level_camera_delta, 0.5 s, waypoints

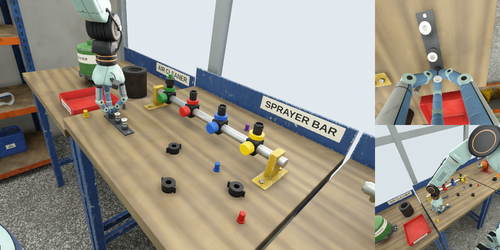R -224 357 693, 0 100 0, -100 0 2, 6, tips 0 -11 146, 9 5 146, -11 6 146. Base. Camera 395, 4 50 87, 100 -8 0

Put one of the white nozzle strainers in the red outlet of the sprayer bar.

R540447498500500500494t500509495i487492492m512493492 B500500500
